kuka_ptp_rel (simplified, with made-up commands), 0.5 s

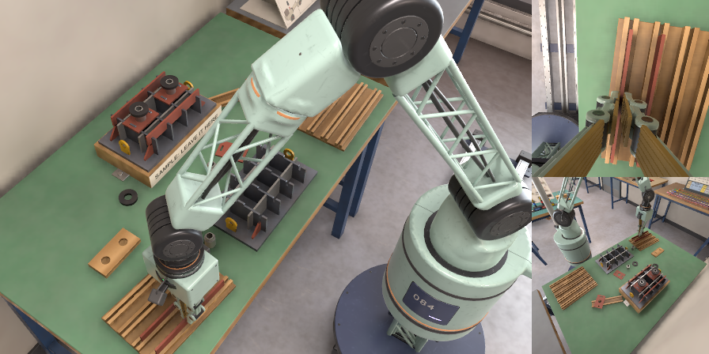R joints 41 31 116 0 33 -35, 535 -431 871, 0 1 -100, -11 -99 -1, 4. Torso joints 21. Base. Camera 878 -60 2001, -52 -31 -80, -54 84 3

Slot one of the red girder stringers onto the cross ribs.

PTP_REL {A1 0.10, A2 -1.42, A3 -0.46, A4 -0.01, A5 1.88, A6 -0.08}
GRIP(0.0)
